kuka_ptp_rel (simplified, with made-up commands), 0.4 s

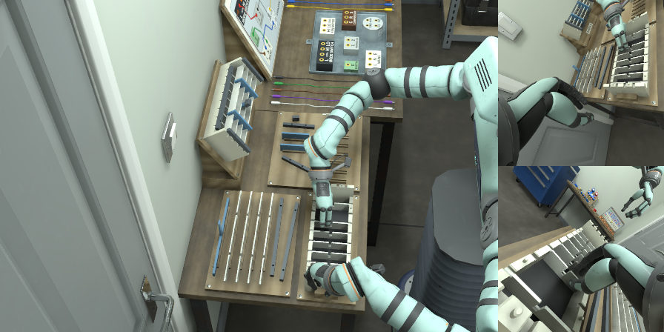R joints 74 35 -63 89 115 -60 -25, 486 51 41, -2 17 -99, -11 98 17, 14, tips 13 26 104, 17 53 105, 3 53 105. L joints 29 92 -5 111 123 -74 10, 478 347 189, 0 0 -100, -77 64 0, 18, tips 13 -24 105, 18 -54 105, 4 -55 105. Torso joints 183. Base. Camera 462 1104 1523, 13 -63 -76, -99 -14 -6

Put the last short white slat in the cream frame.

R: PTP_REL {A1 3.90, A2 5.93, A3 2.51, A4 5.49, A5 5.09, A6 -3.86, A7 4.82}
R: GRIP(15.2)
L: PTP_REL {A1 0.08, A2 0.03, A3 -0.05, A4 0.09, A5 -0.04, A6 0.00, A7 0.12}
L: GRIP(18.1)
